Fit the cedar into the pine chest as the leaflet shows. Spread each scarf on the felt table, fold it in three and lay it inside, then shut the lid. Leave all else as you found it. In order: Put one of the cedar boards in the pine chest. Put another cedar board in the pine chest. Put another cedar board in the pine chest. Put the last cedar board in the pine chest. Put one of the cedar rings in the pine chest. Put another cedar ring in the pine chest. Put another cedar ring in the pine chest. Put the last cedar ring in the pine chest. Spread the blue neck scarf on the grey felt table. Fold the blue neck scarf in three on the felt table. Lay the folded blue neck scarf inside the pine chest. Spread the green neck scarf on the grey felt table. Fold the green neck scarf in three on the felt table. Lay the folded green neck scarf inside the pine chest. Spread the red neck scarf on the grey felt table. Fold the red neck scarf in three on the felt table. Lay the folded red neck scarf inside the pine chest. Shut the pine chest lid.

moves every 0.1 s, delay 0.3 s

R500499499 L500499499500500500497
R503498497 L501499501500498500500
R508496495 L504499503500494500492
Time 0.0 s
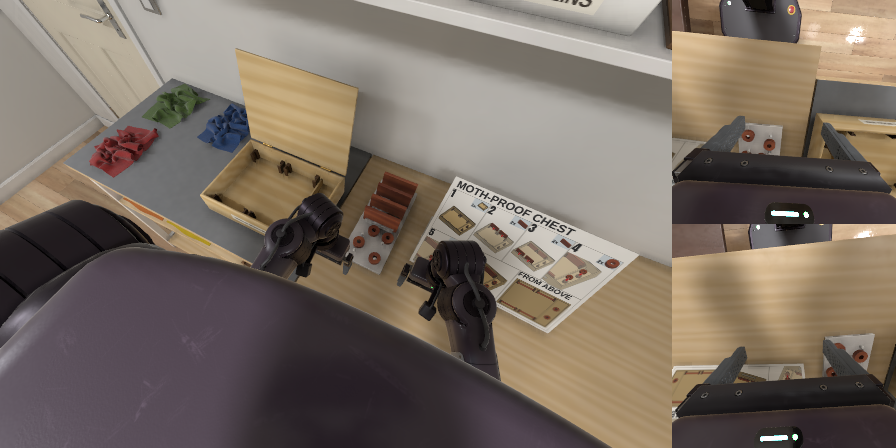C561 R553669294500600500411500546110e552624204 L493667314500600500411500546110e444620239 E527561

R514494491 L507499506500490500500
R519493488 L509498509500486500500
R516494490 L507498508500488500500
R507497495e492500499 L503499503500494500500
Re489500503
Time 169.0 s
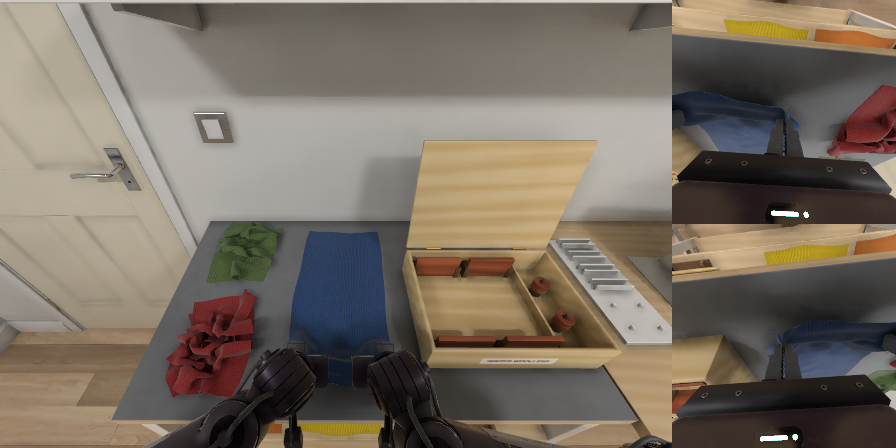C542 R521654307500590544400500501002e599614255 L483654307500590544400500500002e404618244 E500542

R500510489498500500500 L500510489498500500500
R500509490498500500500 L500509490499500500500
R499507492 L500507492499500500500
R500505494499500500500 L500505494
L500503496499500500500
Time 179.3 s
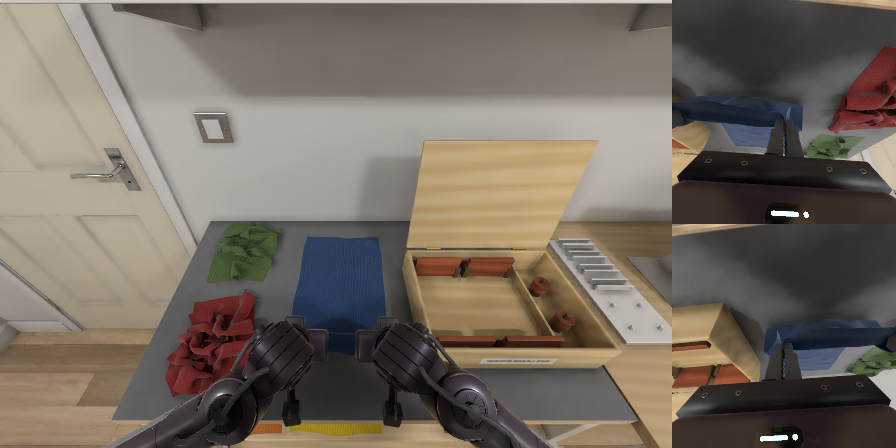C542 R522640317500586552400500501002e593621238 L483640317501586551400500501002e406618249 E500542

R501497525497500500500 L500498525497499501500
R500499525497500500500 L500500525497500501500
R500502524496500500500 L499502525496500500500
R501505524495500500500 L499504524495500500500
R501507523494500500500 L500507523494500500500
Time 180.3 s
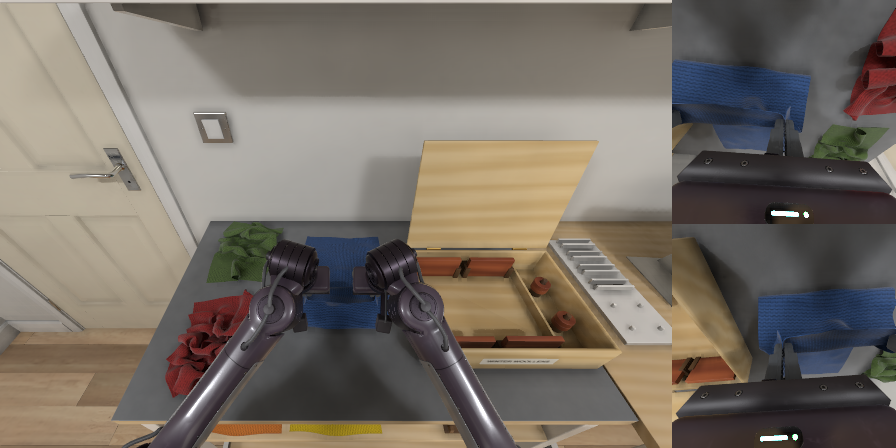C542 R523642345500593537400500501002e562628250 L483641345500593536400500500002e436627255 E500542

hold
hold
hold
hold
hold
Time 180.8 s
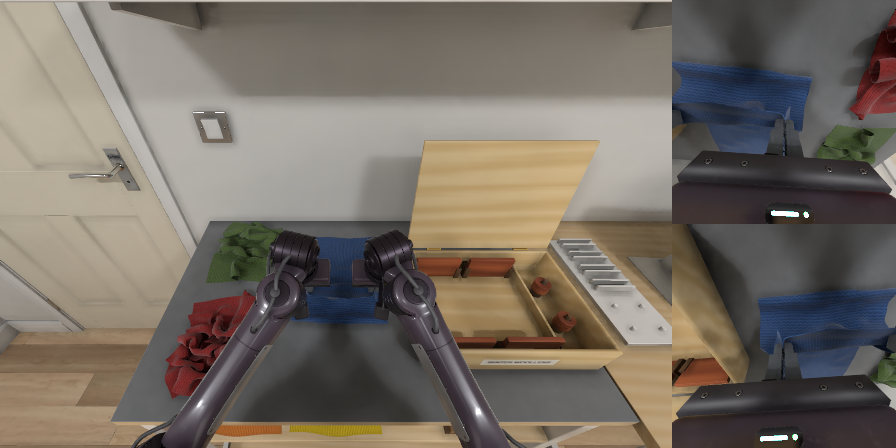C542 R522643348500594533400500501002e558627254 L483643348501594533400500501002e441626258 E500542

hold
hold
hold
hold
hold
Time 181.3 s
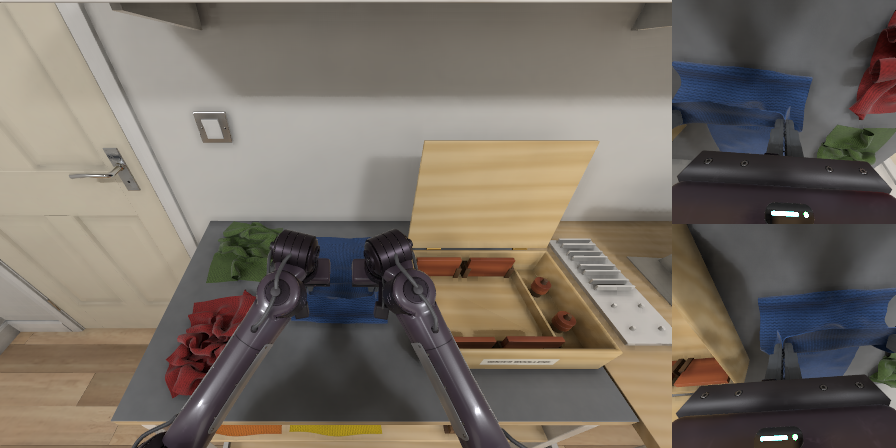C542 R522644348500594533400500501002e557627254 L483643348501595533400500501002e442626258 E500542

hold
Le505501497
hold
Le507502496
hold
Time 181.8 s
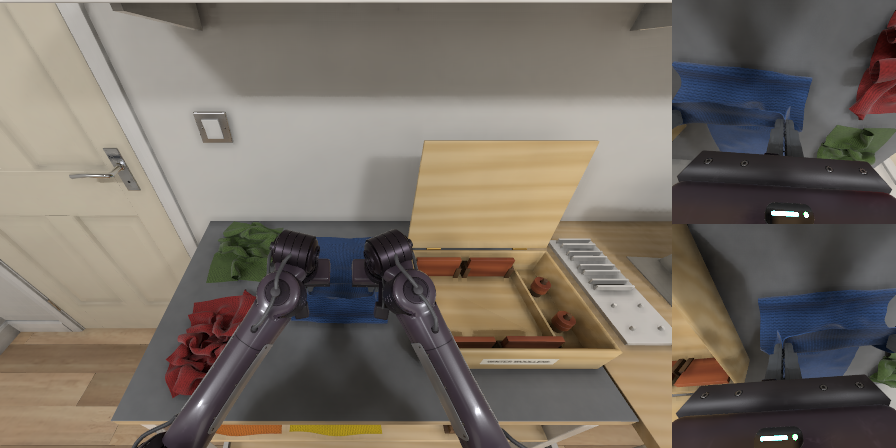C542 R522644348500595533400500501002e557627254 L483644348500595533400500501002e442626258 E500542

Re496500500
R500499499
Re492500499
hold
R500500496e493500499 L499500496
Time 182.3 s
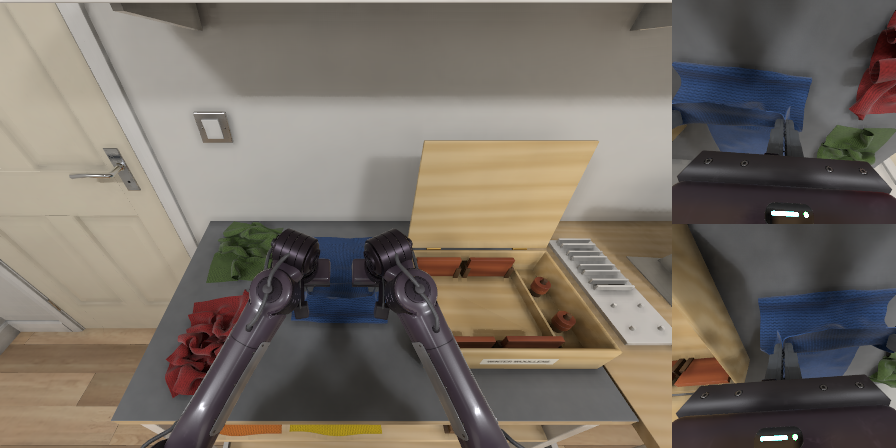C542 R522644348500594533400500501002e557627254 L483644348501595533400500501002e444627257 E500542

R500501493499500500500 L499501493499500500500
R500503489498500500500 L500503489498500500500
R501505486497500500500 L500505486497500500500
R501505485496500500500 L499506485496500501500
R500505486496500499500 L499505486496500501500
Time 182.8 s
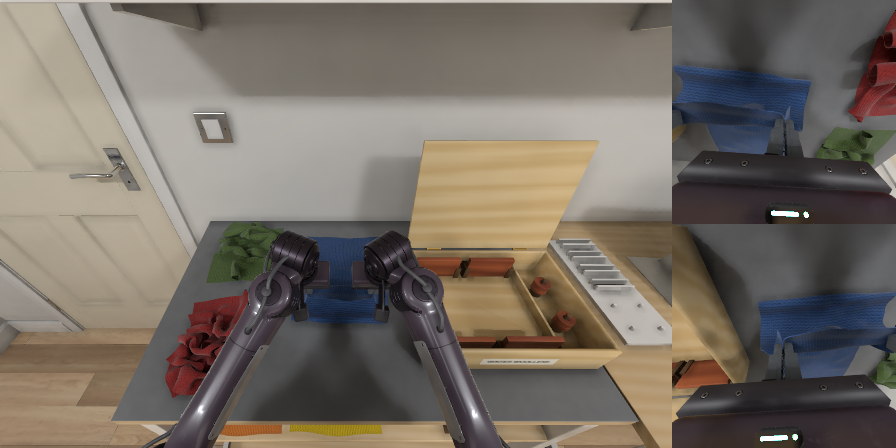C542 R522644347500595532400500501002e554628253 L483644347501595532400501501002e444627256 E500542

R500506489496500499500 L500507489496500500500
R500508492494500500500 L500509492495500500500
R500510495493500500500 L499509496494500500500e512500501
R500510498493500500500 L499510498493500500500e515499503
R501509499494500500500 L500509499494500500500e512498504
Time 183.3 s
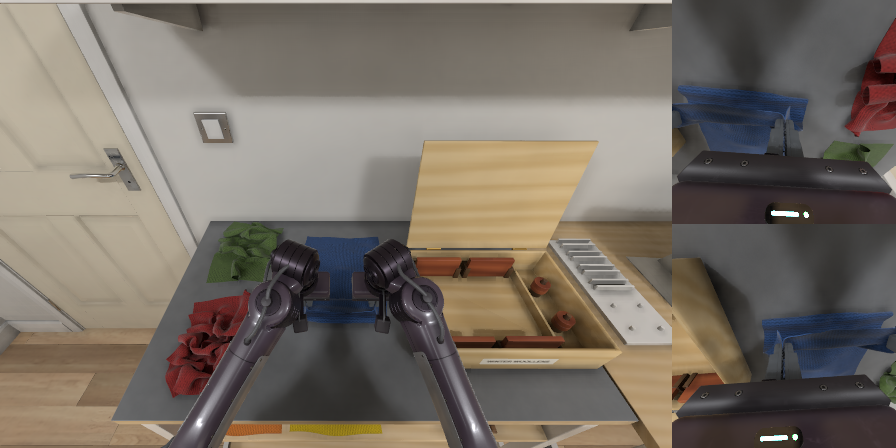C542 R523648340500597525400500501002e553629249 L483648340500597525400500501002e444628252 E500542

R501506499496500500500 L500506499496500501500e508498505
R500503499 L500503499498500500500
L499500499499500500500
hold
L500499499
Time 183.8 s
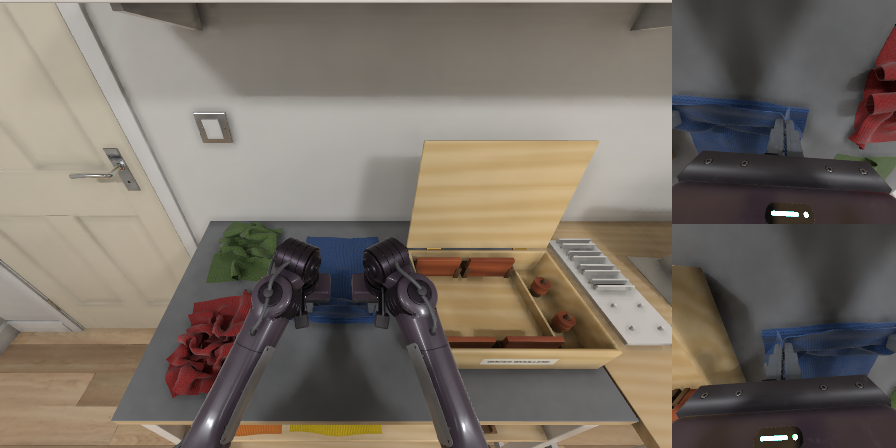C542 R522652339500599514400500501002e549628250 L483653340500599514400500501002e449628253 E500542

hold
R501496499e499495502 L500496499e500496501
R501488499e499488502 L500488499e500488501
R500480498e499481503 L499480499e500481502
R500475498e499478503 L499475499e501478502
R500474499e499478504 L500474499e501478503
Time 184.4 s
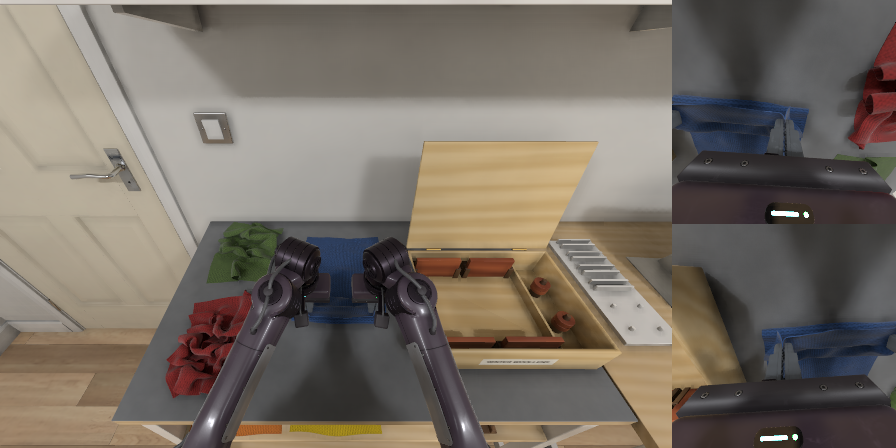C542 R523652339500599514400500500002e548628250 L483652340500599514400500501002e450627253 E500542

R500476500e500479504 L500477499e501479502
R500499499e500498501 L500499499e500498501
Re500508501 L500509499e501508501
Le501507502
R500497500
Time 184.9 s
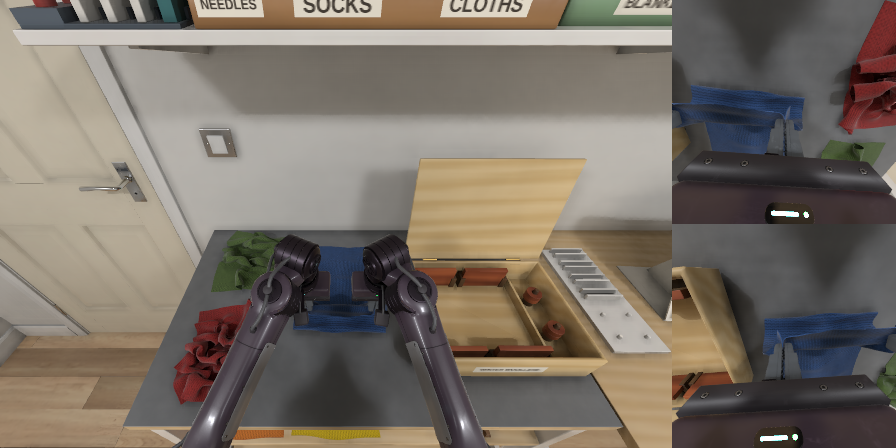C542 R522652340500599515400500501002e548628251 L483652340500599514400500501002e450627253 E500542

hold
hold
hold
R500499497501500500500 L500500497501500500500
R500499494503500500500 L500499494503500500500
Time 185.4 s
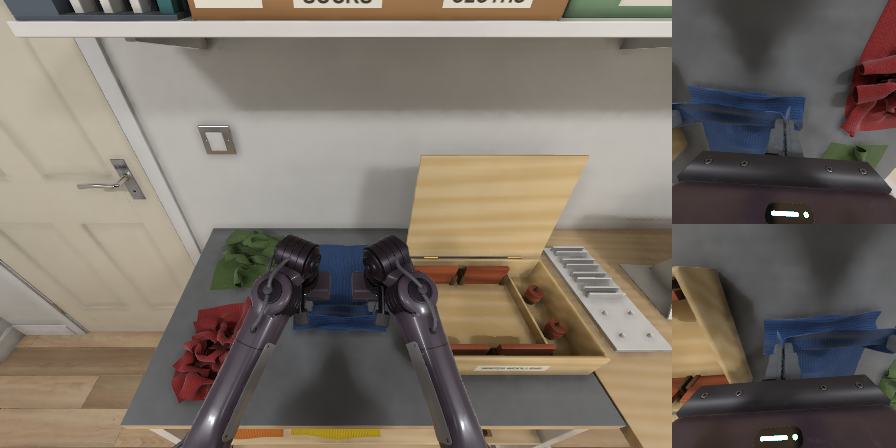C542 R522651339500599514400500501002e548628251 L483651340500599514400500501002e450627253 E500542

R500499491505500500500 L499499491505500500500
R500499488506500500500 L499499489506500500500
R501499488506500500500 L500499488506500500500
R501499488506500500500 L500499488506500500500
R500500488506500500500 L499499488507500500500
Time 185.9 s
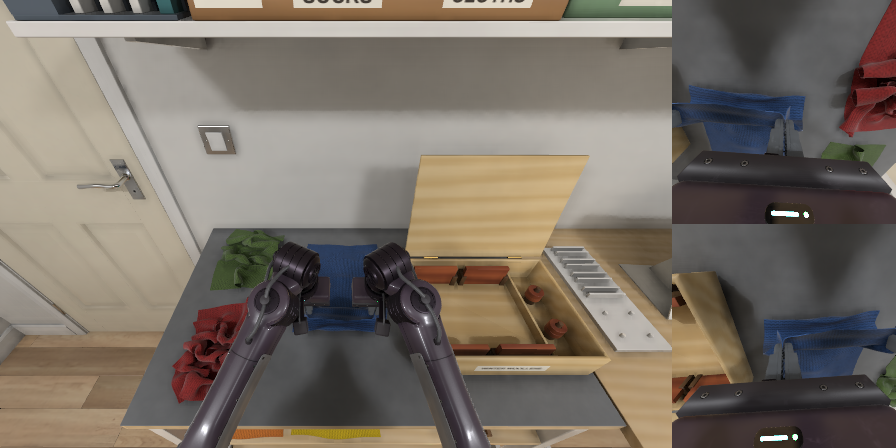C542 R522651337500598520400500501002e550629247 L483651337500598519400500501002e448628250 E500542

R500500488506500500500 L499500488507500500500
R500500489507500499500 L500500488506500500500
R500500489507500500500 L500501489506500500500
R501502489505500500500 L500502489506500500500
R500504488504500500500 L500503488504500500500
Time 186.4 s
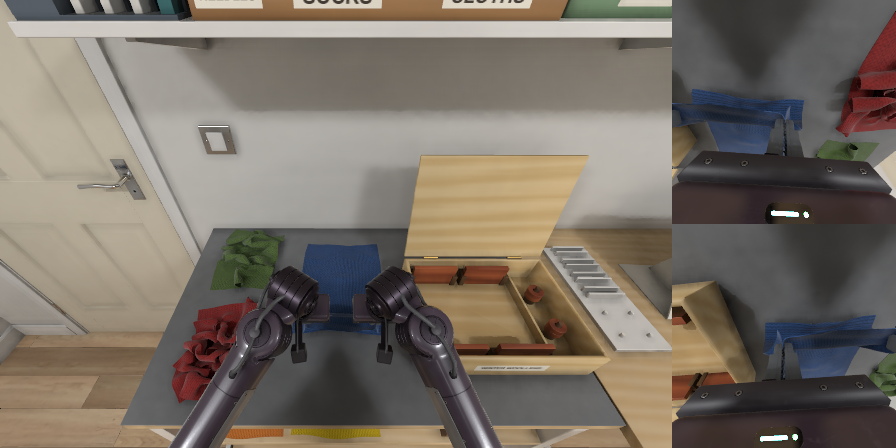C542 R522651331500595531400500501002e559630239 L483651331500595531400500501002e438630243 E500542

R500505488504500500500 L500505488503500500500
R500507488503500500500 L500507489503500500500
R500508489502500500500 L499509489502500500500
R500509489502500500500 L499509489502500500500
R500509489502500500500 L500509488502500500500
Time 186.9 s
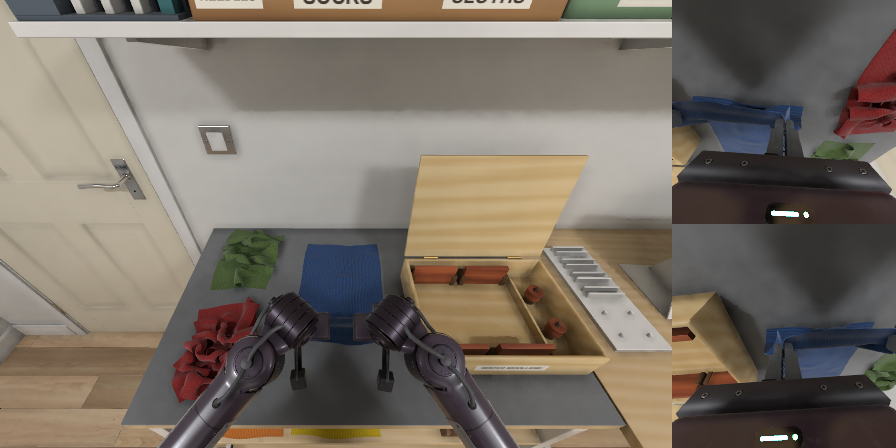C542 R523653325500592540400500501002e572629234 L483653325500592539400500500002e427629239 E500542

R500509489502500500500 L500508489503500500500
R500507491502500500500 L500507491
R500505494 L499505494501500500500
L500503496
R500500498
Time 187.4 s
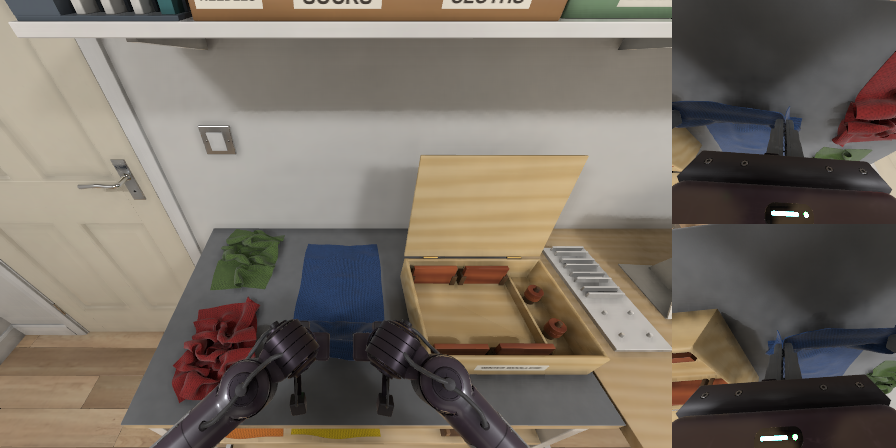C542 R522658320500590543400500501002e584626233 L483658320500590543400500500002e416625238 E500542

hold
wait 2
R501495500502500500500 L500495501502500500500
R501490502504499500500 L500489502504500500500
R501484503506499500500 L500483503506500500500
R501480504507500499500 L501480504507500500500
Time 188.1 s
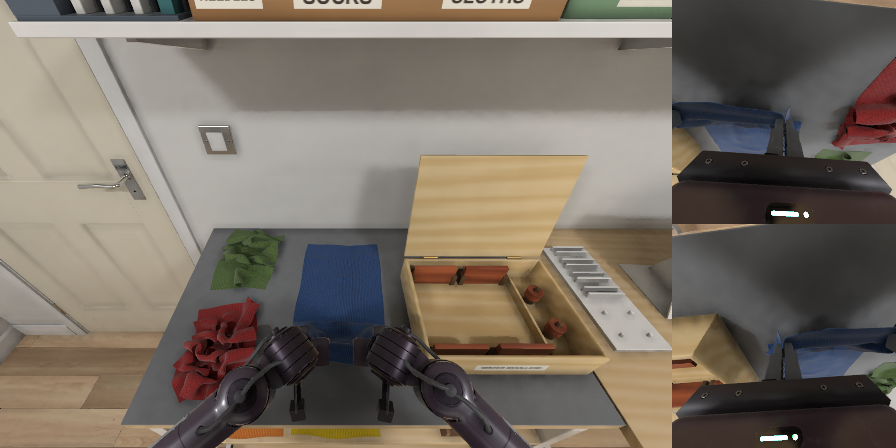C542 R522659318500590544400500501002e587624233 L483659319500590544400500500002e414624238 E500542

R502478506507500499500 L501478506507500500500
R502479507507500500500 L500478507507500500500
R501479508507500500500 L500479509507501500500
R501479511507500500500 L500479511507500500500
R501480515506500500500 L501480514506500500500
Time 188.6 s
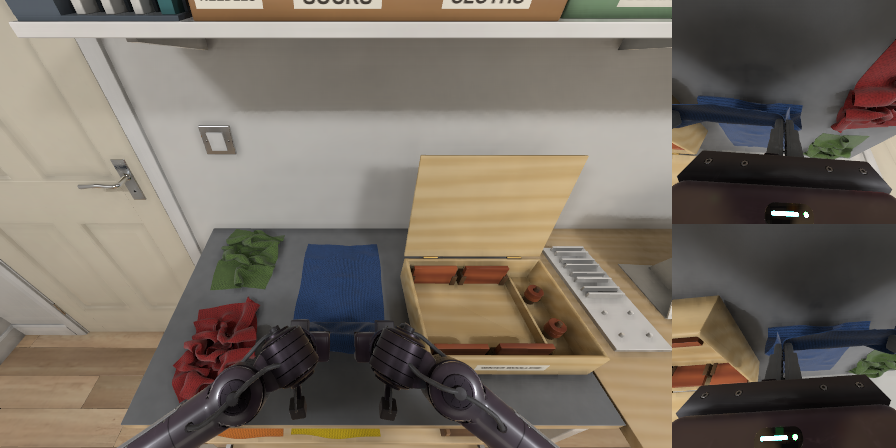C542 R523649321500584554400500500002e596619241 L484649322500584554400500500002e406619248 E500542

R501481518505500500500 L500481518505500500500
R501481520505500499500 L500482520505500500500
R500481520505500499500 L500481521505500500500
R500482521505500500500 L499481521505500500500
R500482521505500500500 L499482520505500500500
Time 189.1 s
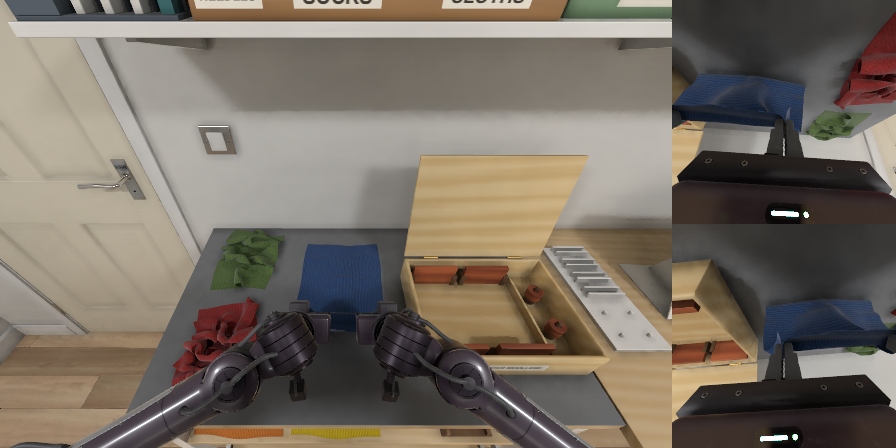C542 R523640328500578563400500500002e597618246 L484640329501578562400500501002e405617253 E500542

R500482520505500500500 L500482520505500500500
R501482520505500500500 L500481520505500500500
R501483519504500500500 L500483519504500500500
R500484518503500500500 L499484519504500500500
R500484518503500499500 L500484518503500500500
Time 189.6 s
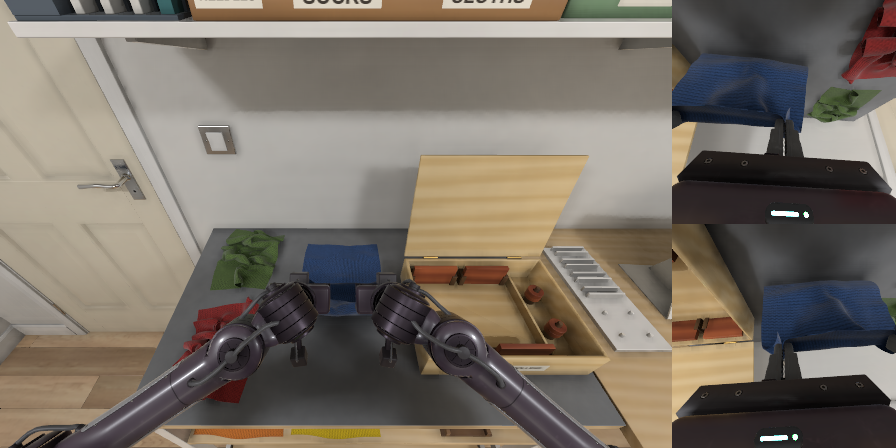C542 R523630340500572569400500500002e593619252 L484630340501572569400500501002e409617258 E500542

R500484517504500500500 L499484518503500500500
R501484518504500500500 L500484517503500500500
R501484518503500500500 L500485517503500500500
R501484518503500500500 L500485518503500500500
R500485517503500500500 L499484518504500500500
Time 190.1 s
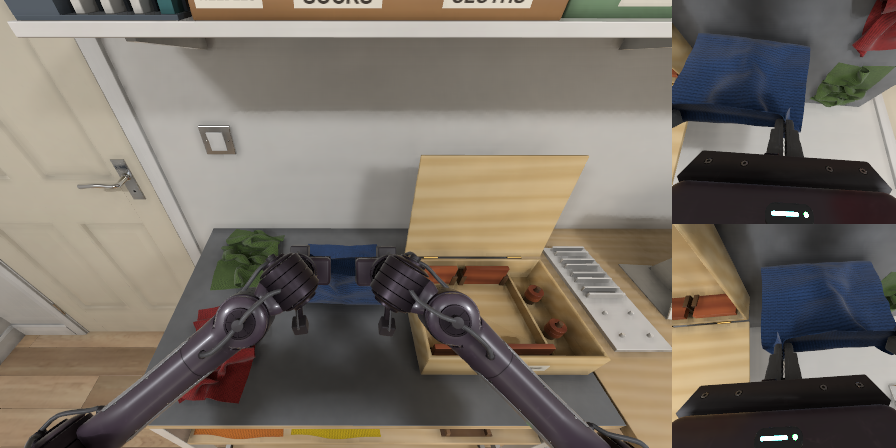C542 R523621351500567574400500500002e588619258 L484621351501568574400500501002e415618262 E500542

R500484518503501499500 L499484518504499500500
R500485517503501500500 L499485517503499500500
R501488514503500500500 L500487514502500500500
R501491509 L500490509502500500500
R501494503 L500494503
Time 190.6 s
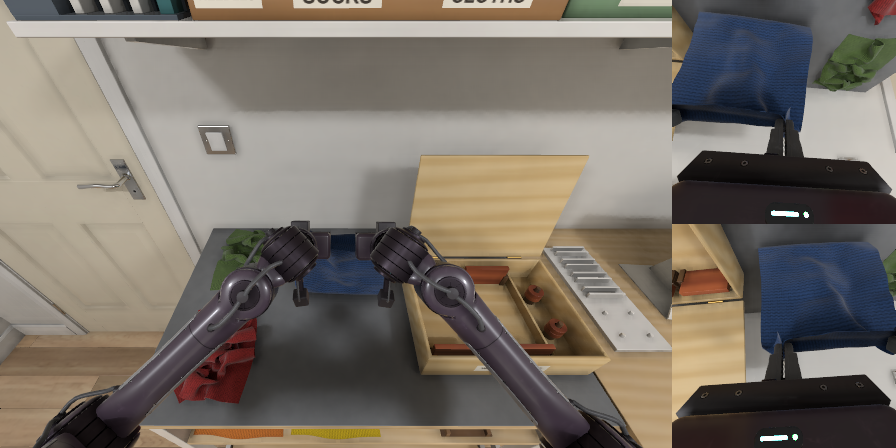C542 R523613361500563577400500500002e583618264 L484613362501563577400500501002e419616268 E500542

R500497500 L499498500
hold
hold
hold
hold
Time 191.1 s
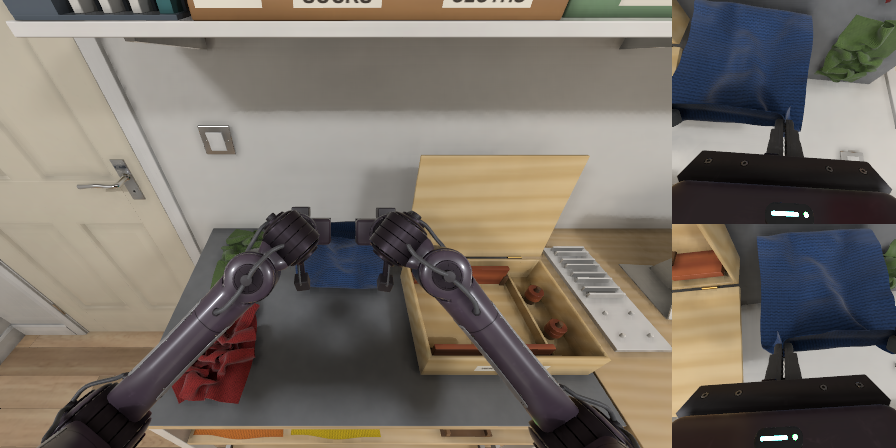C542 R523609366500561579400500500002e581617267 L484609366501561579400500501002e421616271 E500542

hold
hold
hold
hold
hold
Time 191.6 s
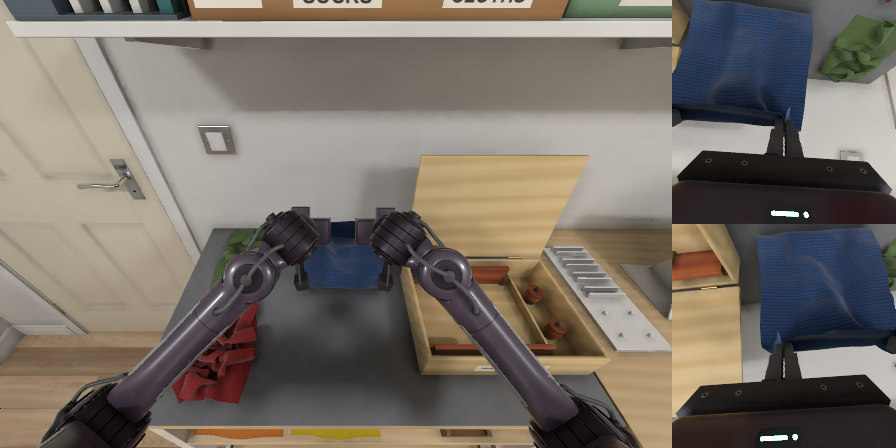C542 R523609366500561579400500500002e581617267 L484609366501561579400500501002e421616270 E500542

hold
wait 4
R500502503 L500502503
R500505507499500500500 L500506507499500500500
R500509512498500500500 L499509512498500500500
R500512516498500500500 L499512516497500501500
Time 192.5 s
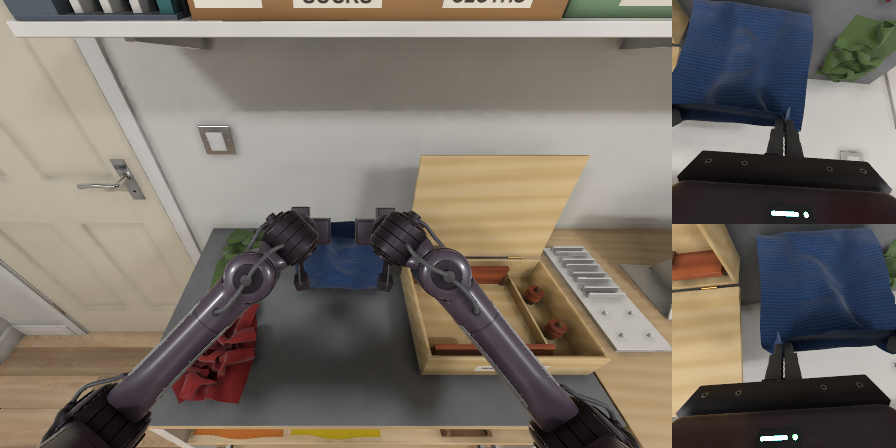C542 R523610366500561579400500500002e581617267 L484609366501561579400500501002e421616271 E500542

R500513517498500500500 L499513517498500500500
R500514516498500500500 L499514516498500500500
R500515515498500500500e497495510 L499515515498500500500
R500515514498500500500 L499515515498500500500
R501515514498500500500 L500515514498500500500
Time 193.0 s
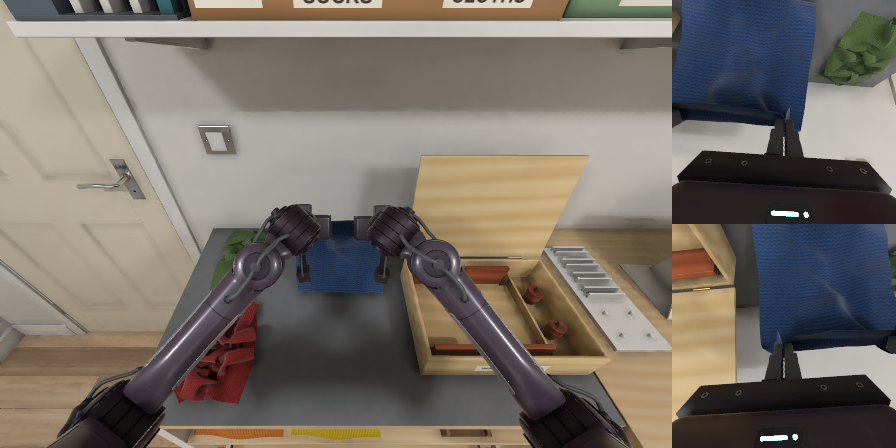C542 R523615373500564577400500500002e578617270 L484615374501564577400500501002e426616272 E500542

R500516514497500500500 L500516514498500500500
R500516515 L499516515498500500500
R500515515498500500500 L499515515498500500500
R501515515498500500500 L500515514497500500500
R501515515498500500500 L500515514
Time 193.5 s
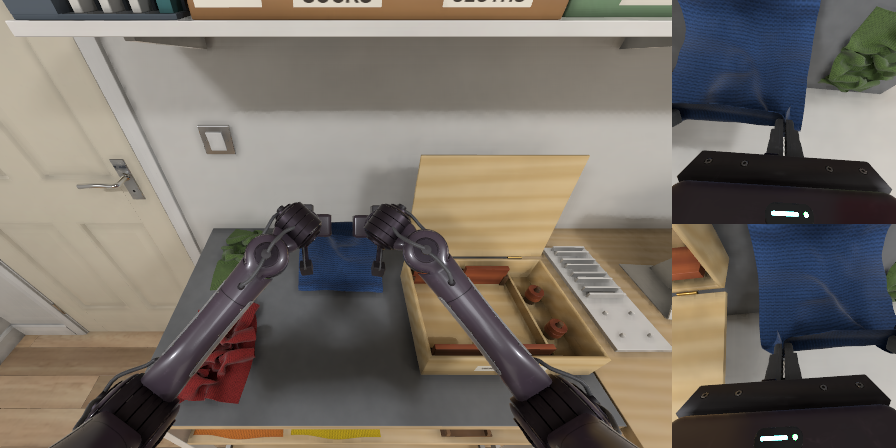C542 R523624382500568574400500500002e575615274 L484624382501568574400500501002e430616274 E500542

R501516514498500499500 L499515515498500500500
R500515514498500499500 L499516515498500500500
R500515514497500500500 L500515514498500500500
R500515515497500500500 L499515514498500501500
R500515515498500500500 L499515514497500501500
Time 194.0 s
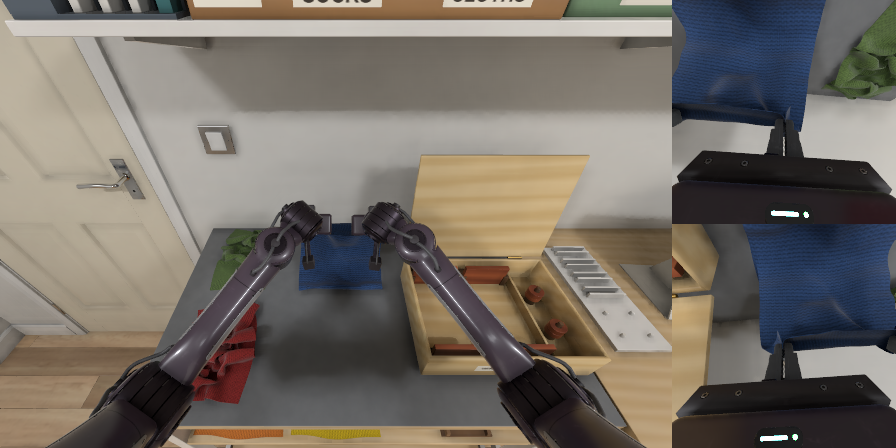C543 R523633391500571571400500500002e572612278 L484633391501571570400500501002e435614278 E500542

R500515514498500500500 L499515515
R501516514498500500500 L500515515498500500500
R501514514498500500500 L499515514498500500500
R500512511 L499511511498500500500
R500508507499500500500 L499508507
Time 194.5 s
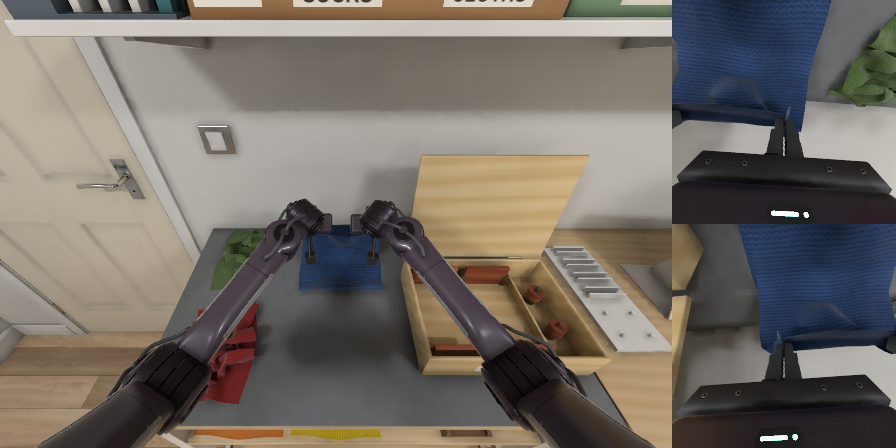C543 R523643400500575566400500500002e566608285 L484643401501575567400500501002e442609284 E500542

R501503503 L500503502
hold
L499499498
hold
hold
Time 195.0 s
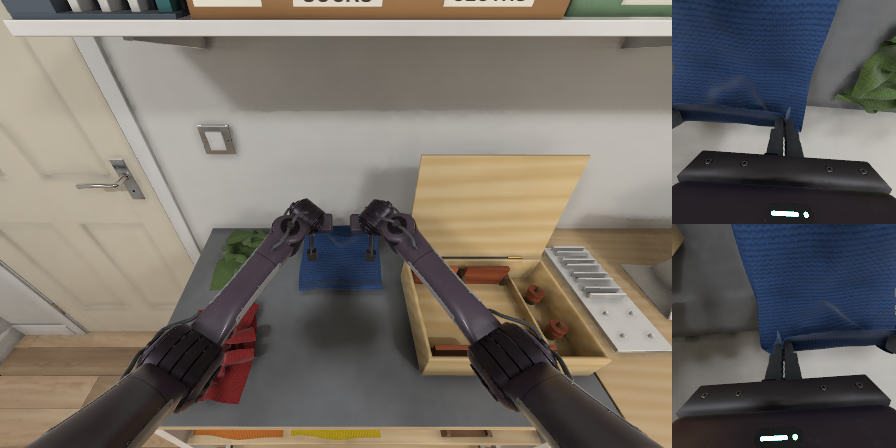C543 R523648405500576565400500500002e563605287 L484648405501576565400500501002e445605287 E500542

L499499499
R500496496 L499496497
R500491492501500500500 L499490492501500500500
R500484487502500500500 L499484487502500500500
R500478482504500499500 L499478482504500500500e487508492
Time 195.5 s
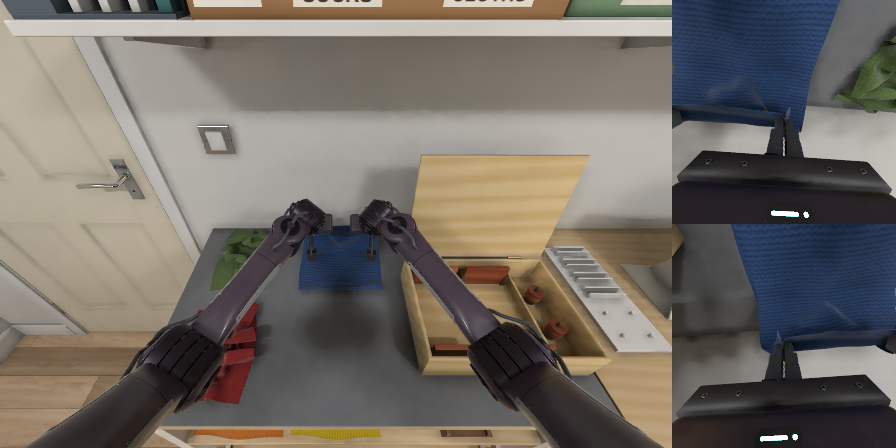C543 R523648405500576565400500500002e562605288 L484648406501576565400500501002e445605287 E500542

R501475480504500499500 L499475480504500500500
R500474479504500500500 L499474479504500500500
R500474480504501500500 L500474480504499500500
R501475480504501500500 L500475480504499500500
R500475480504500500500 L499475480504500500500
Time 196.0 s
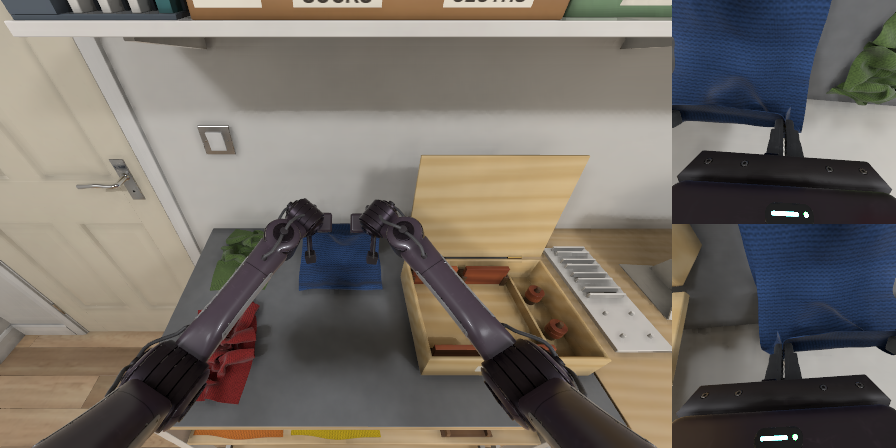C543 R523640398500573568400500500002e568609283 L484639399501573568400500501002e439610282 E500542

R500474480504500500500 L499474480504500500500
R500474480504500499500 L499474480504500500500
R501474480504500499500 L499474480504500500500
R500475480504500500500 L499474480504500500500
R500474480504500500500 L500474480504500500500
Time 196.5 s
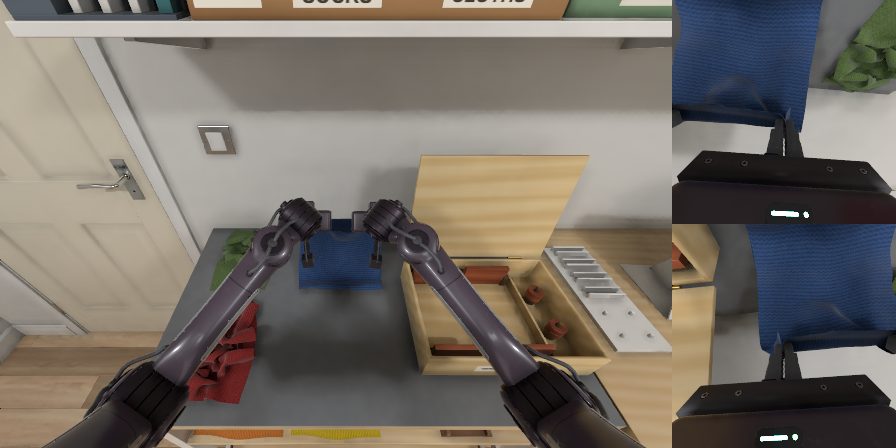C543 R523626388500567574400500500002e574613276 L484626388501568574400500501002e432614277 E500542

R500475480504500500500 L500475479504500501500
R500474480504501500500 L499474479504499501500
R500477482503501500500 L499477482503499500500
R500483486502500499500 L500483487502500500500
R500489491502500499500 L499489492502500500500
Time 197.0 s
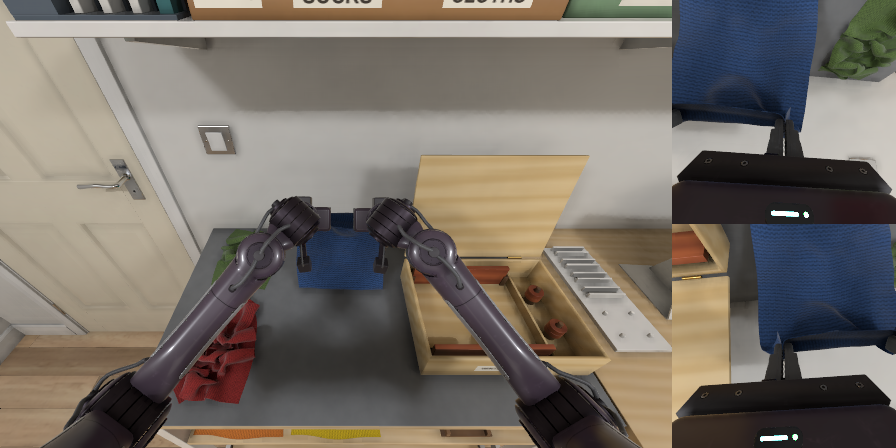C542 R523612377500562579400500500002e578615272 L484612377501562579400500501002e426615274 E500542

R501495496501500500500
hold
L500499499
hold
hold
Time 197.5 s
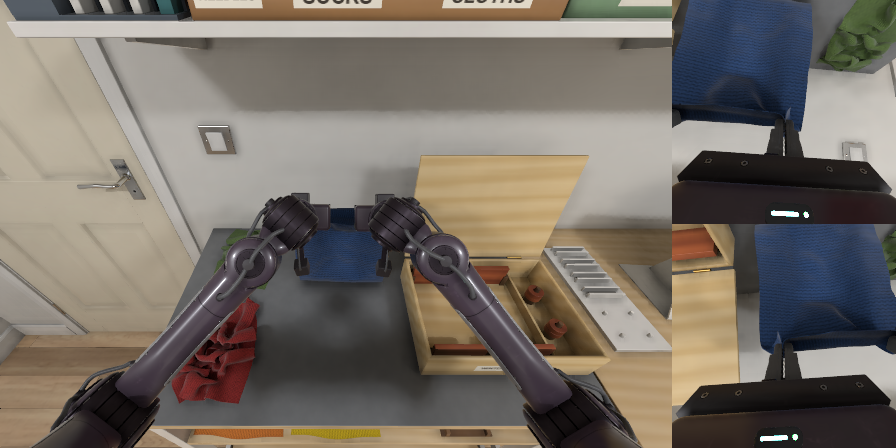C542 R523604371500558581400500500002e579615271 L484604372501559581400500501002e423614274 E500542

hold
hold
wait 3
R500502503 L499503503
R500506508499500500500 L499507508499500500500
R500511514498500500500 L500511514498500500500
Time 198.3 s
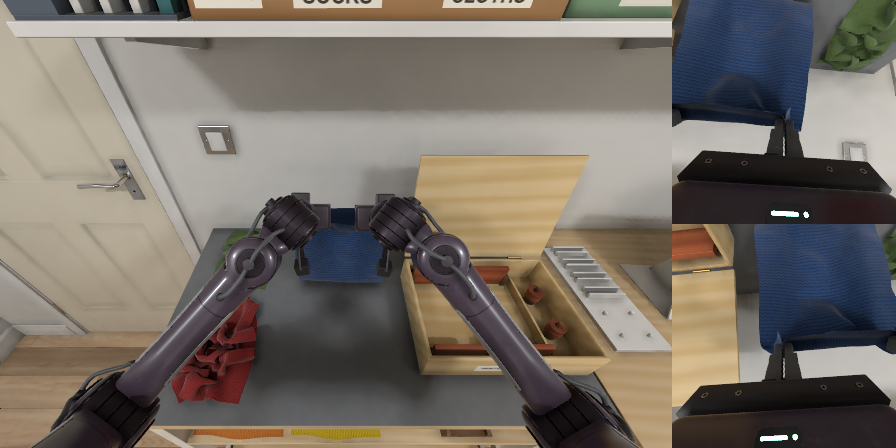C542 R523604371500558581400500500002e580615271 L484604372501559581400500501002e424614274 E500542

R500514518497500500500 L500514518497500500500
R501516519497500499500 L500516519497500500500
R501517517497500499500 L500516518497500500500
R500518516497500500500e495494510 L499517517497500500500
R500518516497500500500 L499518517497500500500
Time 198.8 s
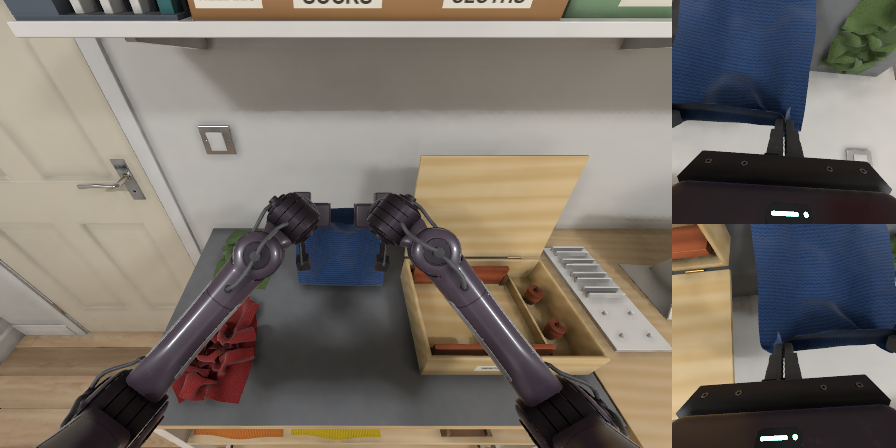C542 R523609377500561579400500500002e577615273 L484609378501561579400500501002e427614275 E500542

R501518517497500500500 L500518517497500500500
R500519517497500500500 L500518517497500501500
R500518517497500500500 L500518517497500500500
R500518516496500500500 L499518516497500500500
R500518516497500500500 L499518516497500500500
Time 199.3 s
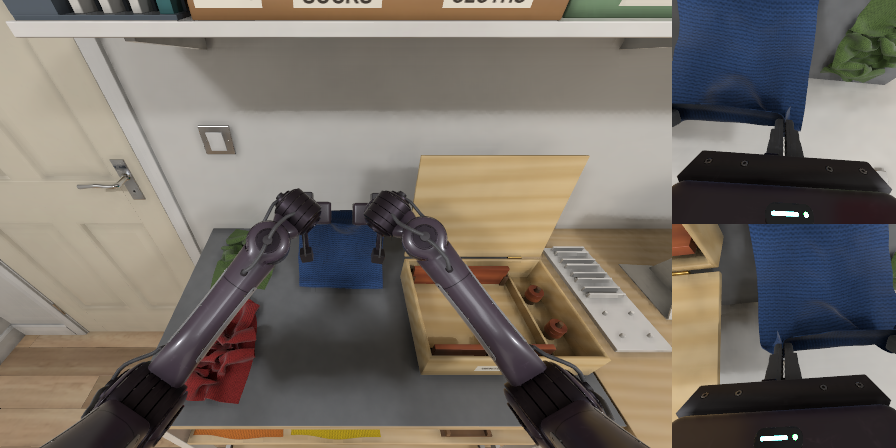C542 R523620388500566575400500500002e573612278 L484620389501566575400500501002e434613279 E500542

R500519516497500500500 L499517517498500500500
R501518517497500500500 L500518517497500500500
R501518517497500500500 L500518517497500500500
R500518517497500499500 L500518517497500500500
R500518516497500499500 L499517517497500500500
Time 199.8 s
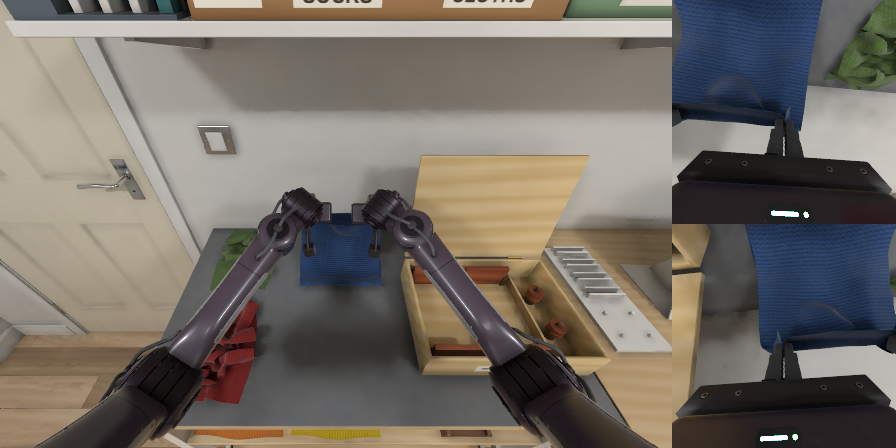C543 R523630398500571571400500500002e568609284 L484630398501571571400500501002e440610283 E500542

R500518516497500500500 L499517517497500500500
R500517516497500500500 L499517516497500500500
R501513513498500500500 L500513512
R501509508498500500500 L500509508499500500500
R500504502 L499504503499500501500
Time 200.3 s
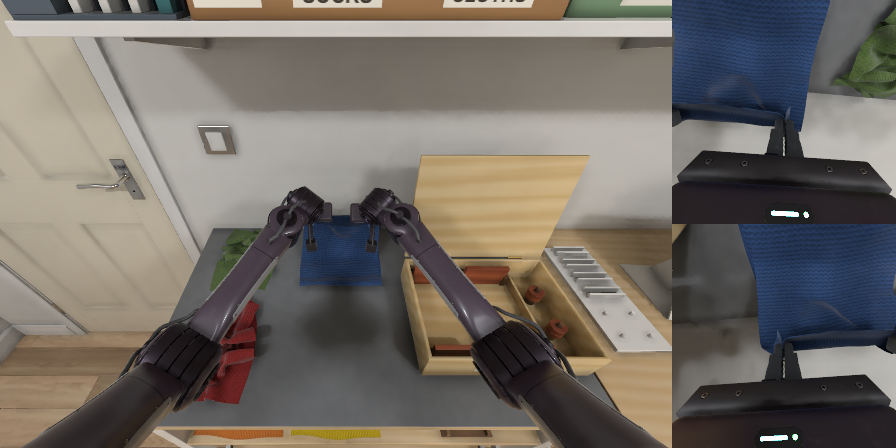C543 R523640407500574567400500500002e563604289 L484640407501575566400501501002e445604288 E500542

hold
R500499498
hold
hold
hold
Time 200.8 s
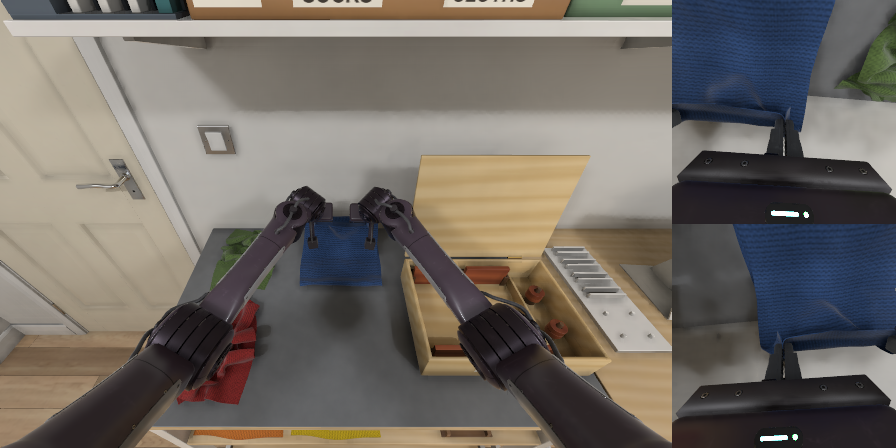C543 R523644411500576565400500500002e559599292 L484644412500577564400500501002e449599292 E500542

L499499498
L498498497
hold
hold
hold
hold
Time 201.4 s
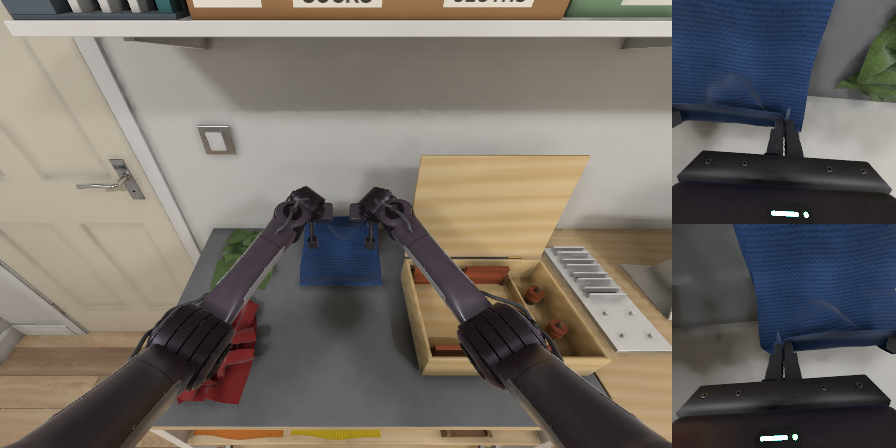C543 R523644412500576565400500500002e558599292 L484644412500576564400500501002e449599292 E500542

R501503495 L500503495500500500500
R501507492499500500500 L499507492499500500500
R500511488498500500500 L499512488498500500500
R500514485497500500500 L499513486497500500500
R501515483496500499500 L499515483497500500500
R501514482496500499500 L499514482496500500500
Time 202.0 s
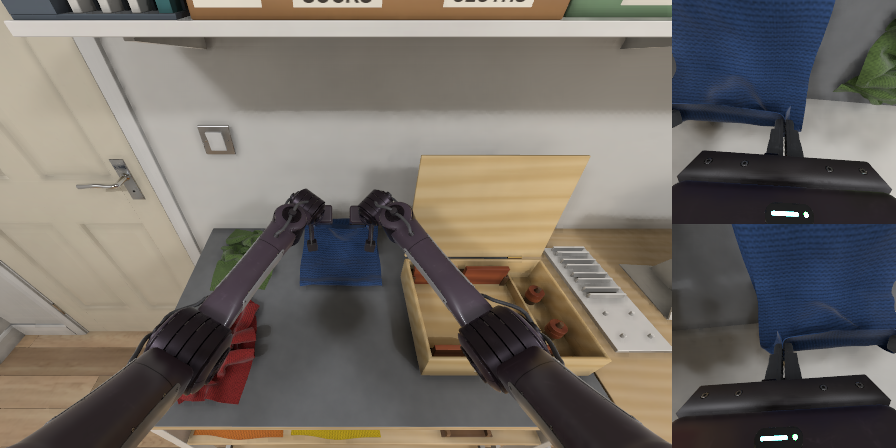C543 R523646410500577564400500500002e559600291 L484646410501577564400500501002e448601291 E500542

R501513481496500500500 L499514481495500500500e496505496
R501513480496500500500 L499512481496500500500e496505496
R500513481496500500500 L499512480496500500500
R500513481495500500500 L499513480495500500500
R500513481495500500500 L499513481495500501500
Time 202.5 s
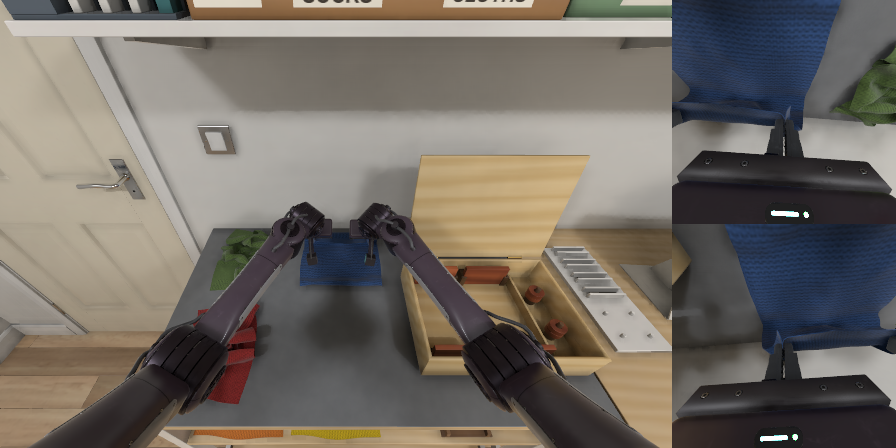C543 R523654402500581559400500500002e561606287 L484654402501581558400501501002e446606287 E500542

R500512480495500500500 L499513481496500501500
R501512480496500500500 L499512480496500500500
R500512481496500499500 L499512481495500500500
R500511482496500499500 L499510482496500500500
R500508484497500500500 L499509484497500500500
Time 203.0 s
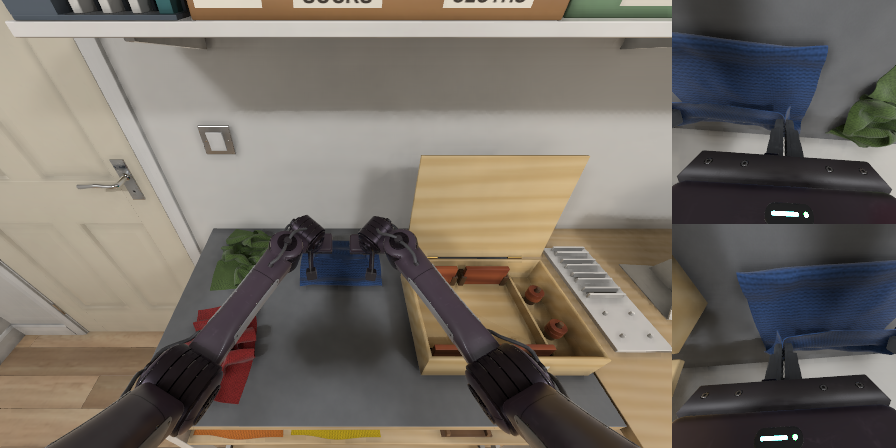C543 R523662392500586551400500500002e562611282 L484662392501586551400500501002e445611281 E500542

R501508485498500500500 L499508485
R501507486498501500500 L500507486498500500500
R501507485498500500500 L500507486498500500500
R500506486498500500500 L499507486498500501500
R500506489498500499500 L499505488498500501500
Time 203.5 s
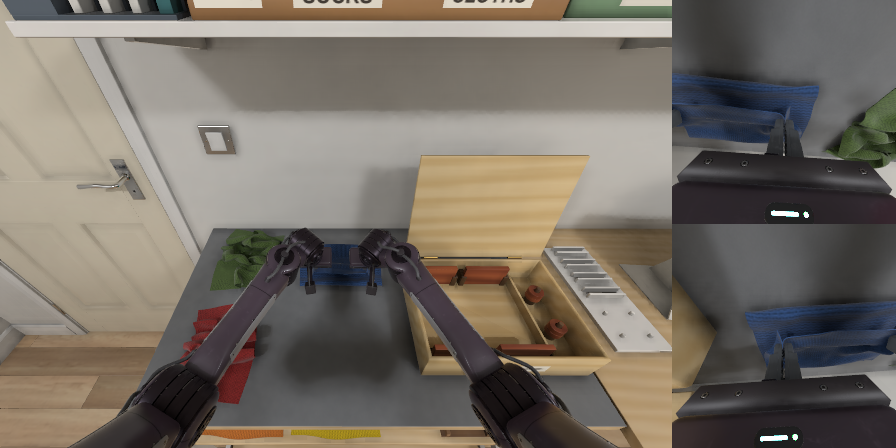C543 R523668383500589546400500500002e563615277 L484668383501589546400501501002e444616276 E500542

R500503492 L499503491
R500501495
hold
R500499499500500500500
hold
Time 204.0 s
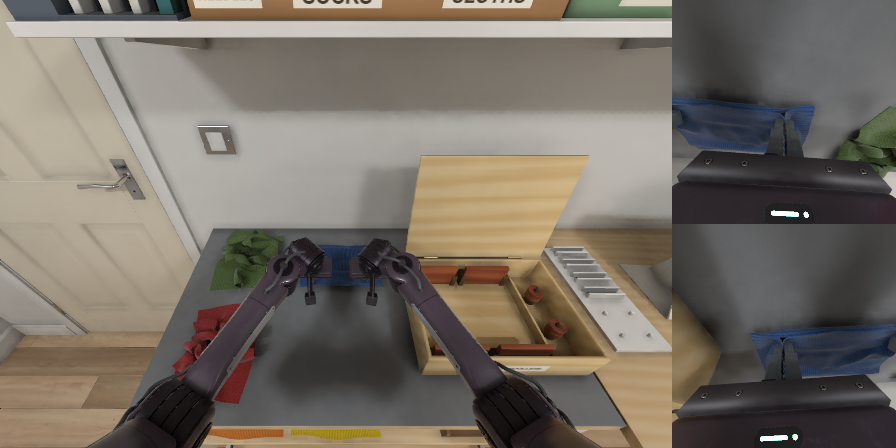C542 R523671377500590543400500500002e564618273 L484671377501590543400500501002e443618272 E500542

L499499499
R501501499 L500502499
R501504499 L500504499
R501505499 L500505499
R501505499 L499504499
L499503499
